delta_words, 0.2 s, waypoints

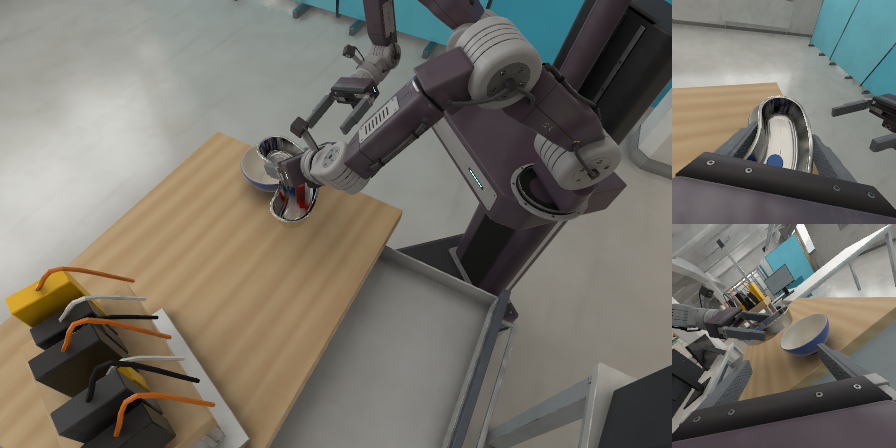R -2 638 773, -56 24 -79, -70 38 61, 110. L -83 618 625, -43 61 67, 84 0 54, 85. Camera 1584, 2 80 60, 100 -3 0

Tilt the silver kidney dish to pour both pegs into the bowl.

R right 0 tipaway 0 L left 3 up 1 near 3 tipnear 4 cw 3 tipleft 1 close 10
